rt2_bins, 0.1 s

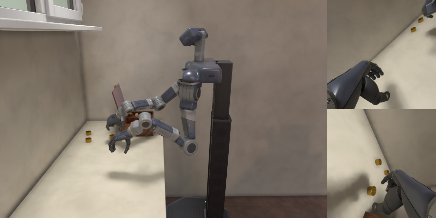R 602 -47 894, 6 -50 -86, 99 13 -1, 40, tips 15 9 124, 15 84 126, 6 44 74, -10 40 66, -21 39 60. L 448 339 932, 18 -1 -98, -98 3 -18, 49, tips 15 -15 125, 21 -79 125, 4 -79 125, -13 -80 121, -28 -82 109. Base. Camera 69 1541 1542, 11 -95 -29, -99 -12 0

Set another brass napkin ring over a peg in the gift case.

0 135 122 121 127 127 131 149 128 128 128 128 128 128 128 128 128 128 128 128 128 128 128 128 128 128 128 128 128 124 128 128 128 128 128 128 128 128 128 128 128 128 128 128 128 128 128 128
